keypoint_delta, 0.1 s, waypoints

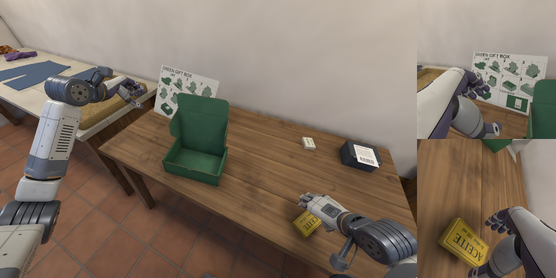R 366 581 205, 31 93 17, -53 2 85, 82, tips 15 -1 125, 21 96 126, 4 95 125, -13 96 121, -27 95 107. L -253 314 533, 51 80 33, 16 29 -94, 58, tips 15 -10 124, 21 -83 126, 4 -83 125, -13 -83 122, -28 -86 109. Base. Head -7 45. Camera 640, 0 70 71, 100 0 0

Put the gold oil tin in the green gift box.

R500524499496501504500499496t500504500i500499500m500498500r500497500l499500501 L500500500499500505501501496t500500500i500501500m500500500r500500500l500501500 B500500500 E500497
